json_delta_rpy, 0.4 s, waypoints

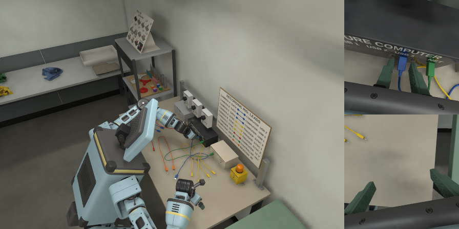R 385 -372 148, 33 9 -94, 26 -97 0, 110. L 701 130 48, 65 -1 -76, -1 -100 0, 31. Base. Camera 12 -962 1310, 32 71 -63, 89 -44 -4

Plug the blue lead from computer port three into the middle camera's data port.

{"right": {"position": {"x": 0.1, "y": -0.1, "z": -0.1}}, "left": {"position": {"x": -7.7, "y": 0.2, "z": 7.4}, "rotation": {"roll": 0.0, "pitch": 0.1, "yaw": 0.0}}}
